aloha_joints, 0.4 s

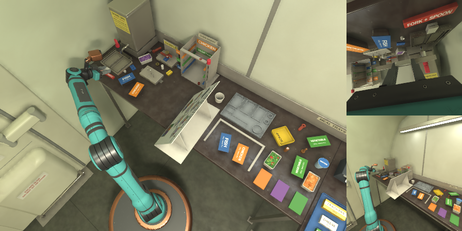R joints -58 14 87 -60 68 90, 634 589 1020, 83 -19 -53, 22 98 0, 35. Base. Camera 76 -260 2041, 39 27 -88, 46 -88 -6
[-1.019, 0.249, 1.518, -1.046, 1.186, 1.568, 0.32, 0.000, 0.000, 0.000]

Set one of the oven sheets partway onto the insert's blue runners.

[-0.928, 0.046, 1.698, -1.036, 1.120, 1.495, 0.23, 0.000, 0.000, 0.000]
